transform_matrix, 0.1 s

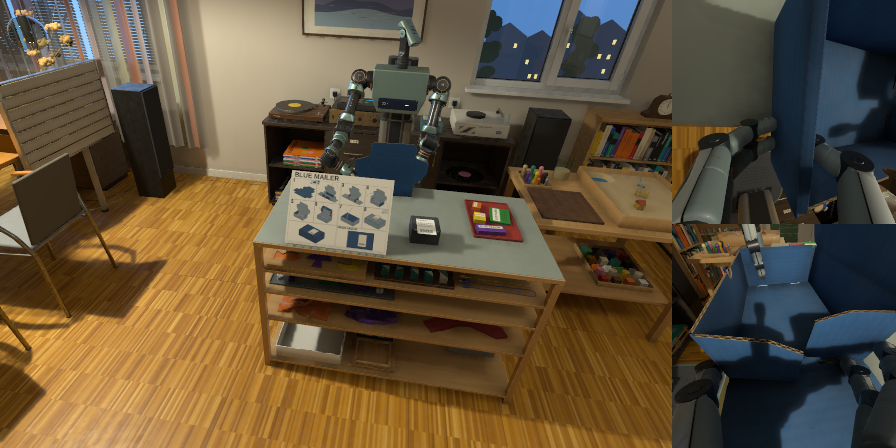R 597 -117 821, 1 87 -50, 100 0 3, 126, tips 0 -71 146, 12 95 133, -12 71 147. L 550 117 830, 18 -34 -92, 10 -93 36, 15, tips 0 16 143, 12 -15 144, -12 -16 144. Base. Camera 2477 37 1754, -83 -13 -54, -18 98 3
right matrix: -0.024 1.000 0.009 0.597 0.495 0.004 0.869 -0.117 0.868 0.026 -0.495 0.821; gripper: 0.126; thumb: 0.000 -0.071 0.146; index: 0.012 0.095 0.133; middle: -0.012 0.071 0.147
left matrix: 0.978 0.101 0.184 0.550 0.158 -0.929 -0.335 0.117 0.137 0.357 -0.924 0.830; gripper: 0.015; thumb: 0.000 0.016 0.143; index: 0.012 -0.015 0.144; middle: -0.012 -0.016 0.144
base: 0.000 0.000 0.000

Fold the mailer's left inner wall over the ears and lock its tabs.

right matrix: 0.003 1.000 0.004 0.597 0.497 -0.005 0.868 -0.116 0.868 -0.001 -0.497 0.817; gripper: 0.122; thumb: 0.000 -0.060 0.148; index: 0.012 0.095 0.134; middle: -0.012 0.062 0.149
left matrix: 0.979 0.104 0.177 0.549 0.159 -0.927 -0.340 0.117 0.129 0.361 -0.924 0.827; gripper: 0.000; thumb: 0.000 0.009 0.141; index: 0.012 -0.008 0.142; middle: -0.012 -0.008 0.142
